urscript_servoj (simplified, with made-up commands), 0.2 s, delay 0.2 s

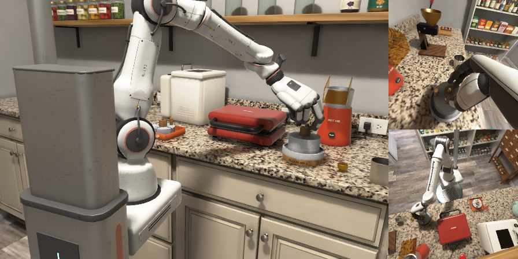R joints 37 7 109 -62 51 104, 497 -455 143, 39 -18 -91, -43 -90 -1, 32, tips 22 38 176, 34 93 179, 8 91 177, -13 61 79, -32 59 72. Torso joints 494. Base. Camera -655 -477 425, 89 35 -28, 37 -93 1
servoj([0.6397, 0.1250, 1.8974, -1.0830, 0.8916, 1.8192])
rq_move(194)
set_thumb([0.022, 0.038, 0.176])
set_index([0.034, 0.093, 0.179])
set_middle([0.008, 0.091, 0.177])
set_ring([-0.013, 0.061, 0.079])
set_little([-0.032, 0.059, 0.072])
set_torso([0.494])
set_base([0.000, 0.000, 0.0000])

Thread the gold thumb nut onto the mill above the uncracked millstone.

servoj([0.7257, 0.1170, 1.7922, -0.9338, 0.8759, 1.4077])
rq_move(154)
set_thumb([0.022, 0.028, 0.176])
set_index([0.033, 0.104, 0.178])
set_middle([0.008, 0.103, 0.177])
set_ring([-0.014, 0.057, 0.091])
set_little([-0.030, 0.056, 0.082])
set_base([0.000, 0.000, -0.0002])
